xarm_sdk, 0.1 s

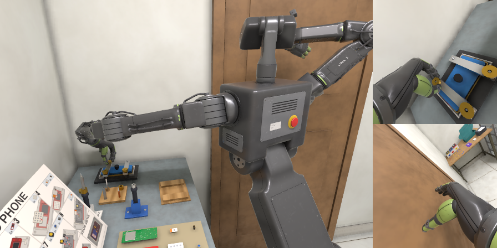R 216 -383 586, 82 -55 -14, -57 -80 -20, 96, tips 15 -12 123, 21 106 124, 4 106 125, -13 107 122, -28 104 102. L 538 488 60, 0 1 -100, -68 73 0, 18, tips 15 -31 124, 24 -62 125, 7 -65 125, -10 -43 56, -22 -41 51. Base. Camera -529 609 578, 84 -45 -32, -48 -88 -2
right.set_servo_cartesian([216.0, -382.7, 585.6, -125.4, -75.6, -89.4])
right.set_gripper_position(850)
right.move_thumb(14.9, -12.0, 123.1)
right.move_index(21.1, 105.7, 124.2)
right.move_middle(3.9, 106.3, 125.3)
right.move_ring(-12.5, 106.7, 121.6)
right.move_little(-28.1, 104.4, 102.2)
left.set_servo_cartesian([538.0, 488.3, 59.8, 179.7, 0.5, -137.2])
left.set_gripper_position(157)
left.move_thumb(15.3, -30.8, 124.2)
left.move_index(23.6, -62.0, 125.1)
left.move_middle(6.7, -64.9, 125.3)
left.move_ring(-9.9, -42.9, 56.1)
left.move_little(-22.0, -41.5, 50.8)
base.move(0.0, 0.0, 0.0)

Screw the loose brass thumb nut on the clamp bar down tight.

right.set_servo_cartesian([216.2, -382.6, 585.5, -125.1, -75.6, -89.7])
left.set_servo_cartesian([540.0, 489.1, 60.8, 179.8, 0.5, -123.2])
left.set_gripper_position(42)
left.move_thumb(16.3, -30.8, 124.2)
left.move_index(23.6, -63.0, 125.1)
left.move_middle(6.6, -65.9, 125.3)
left.move_ring(-10.0, -43.1, 56.1)
left.move_little(-21.7, -41.5, 50.7)
base.move(0.1, 0.0, 0.0)
